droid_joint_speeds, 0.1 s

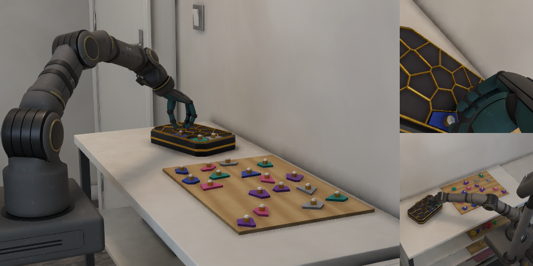R joints -56 51 -17 59 -19 47 58, 527 396 74, 0 0 -100, 100 -1 0, 17, tips 12 24 104, 18 53 105, 3 55 105. Torso joints 464. Base. Camera -122 -1334 513, 37 90 -24, 92 -38 -1

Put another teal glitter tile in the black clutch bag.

[0.45, -0.79, 0.30, 1.22, 0.03, -0.90, -0.97, 0.77, 0.000, 0.000, 0.000, 0.000, 0.000, 0.000, 0.000, 0.000, 0.000, 0.000, 0.000, 0.000, 0.00]
